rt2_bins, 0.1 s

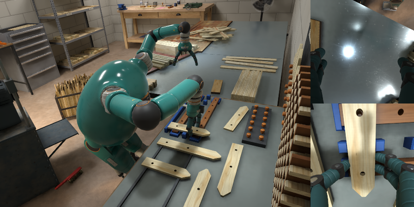R 430 -192 52, -3 2 -100, 26 96 1, 42, tips 0 -30 145, 12 29 147, -12 29 146. L 336 407 144, 0 0 -100, -100 -8 0, 126, tips 0 75 145, 12 -74 147, -12 -74 147. Base. Camera 498 -1038 691, -23 83 -50, 97 21 -9

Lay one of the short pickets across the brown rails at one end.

0 128 128 128 128 128 128 169 128 126 128 128 130 127 128 130 128 128 128 128 128 128 128 0 128 128 128 128 128 128 128 128 128 128 128 128
